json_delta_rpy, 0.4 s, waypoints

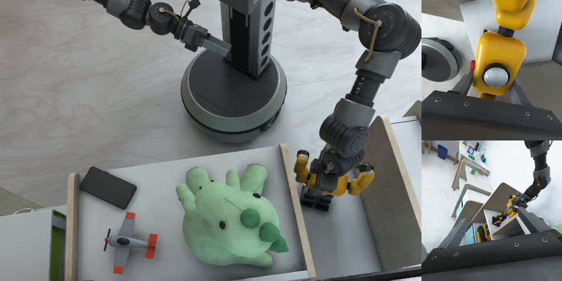R 299 215 363, -25 93 -27, 59 36 72, 110. L 424 641 210, 4 -11 -99, 92 38 -1, 70. Camera 821 659 1280, -26 -30 -92, -61 79 -8

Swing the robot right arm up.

{"right": {"position": {"x": -0.4, "y": 0.4, "z": 0.3}, "rotation": {"roll": -0.1, "pitch": -0.2, "yaw": 0.2}}, "left": {"position": {"x": -0.4, "y": 0.2, "z": -1.4}, "rotation": {"roll": -0.1, "pitch": -0.3, "yaw": 0.7}, "grip": 0.94}}
